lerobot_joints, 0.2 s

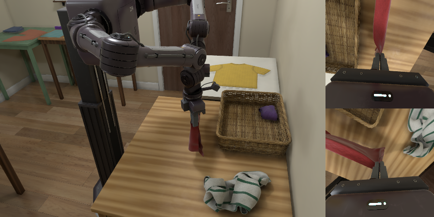R joints 94 45 -111 108 -69 -3 118, 444 -175 199, 2 5 -100, 56 -83 -3, 2. L joints 93 32 -109 112 -70 -4 87, 403 88 201, 0 -5 -100, -99 -15 0, 2. Torso joints 824. Base. Camera 620 -1000 820, -29 79 -54, 95 30 -8
{"right_j1.pos": 93.9, "right_j2.pos": 44.8, "right_j3.pos": -110.6, "right_j4.pos": 108.2, "right_j5.pos": -69.1, "right_j6.pos": -3.0, "right_j7.pos": 117.9, "right_grip.pos": 2, "left_j1.pos": 92.5, "left_j2.pos": 32.0, "left_j3.pos": -108.7, "left_j4.pos": 111.7, "left_j5.pos": -70.1, "left_j6.pos": -4.3, "left_j7.pos": 87.3, "left_grip.pos": 2, "t1.pos": 824.1, "forward.pos": 0.0, "left.pos": 0.0, "turn_left.pos": 0.0}

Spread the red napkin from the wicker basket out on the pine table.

{"right_j1.pos": 93.1, "right_j2.pos": 46.0, "right_j3.pos": -109.6, "right_j4.pos": 107.7, "right_j5.pos": -70.3, "right_j6.pos": -3.6, "right_j7.pos": 125.5, "right_grip.pos": 4, "left_j1.pos": 92.0, "left_j2.pos": 29.7, "left_j3.pos": -108.1, "left_j4.pos": 111.5, "left_j5.pos": -71.0, "left_j6.pos": -4.6, "left_j7.pos": 90.6, "left_grip.pos": 0, "t1.pos": 823.9, "forward.pos": 0.0, "left.pos": 0.1, "turn_left.pos": 0.0}
